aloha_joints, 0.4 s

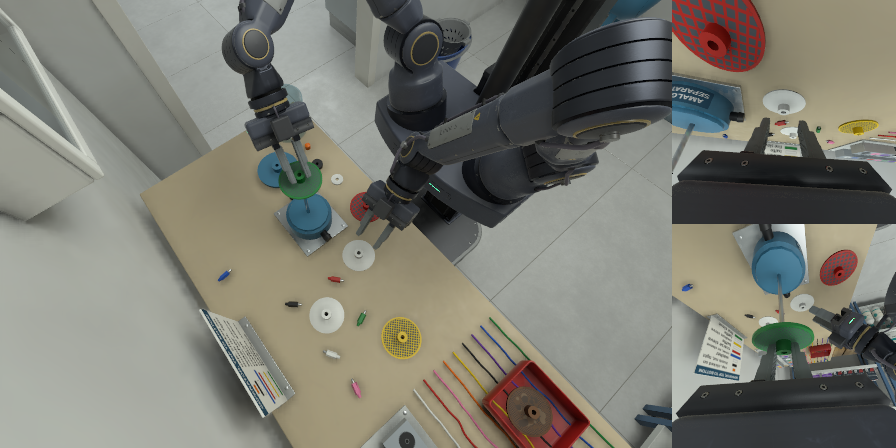R joints 18 24 31 98 7 51 -74, 483 -77 223, 13 63 -76, -98 20 0, 20. L joints -26 39 11 133 -108 50 139, 413 70 64, 63 11 -77, -16 99 0, 40. Torso joints 516. Base. Camera 619 238 746, -22 -33 -92, -79 62 -3
[-0.449, 0.685, 0.187, 2.320, -1.881, 0.875, 2.423, 0.36, 0.306, 0.416, 0.541, 1.709, 0.130, 0.883, -1.291, 0.18, 0.516, 0.000, 0.000, 0.000]

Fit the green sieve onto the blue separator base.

[-0.449, 0.685, 0.187, 2.320, -1.881, 0.875, 2.423, 0.36, 0.312, 0.430, 0.538, 1.725, 0.128, 0.857, -1.305, 0.00, 0.516, 0.000, 0.000, 0.000]
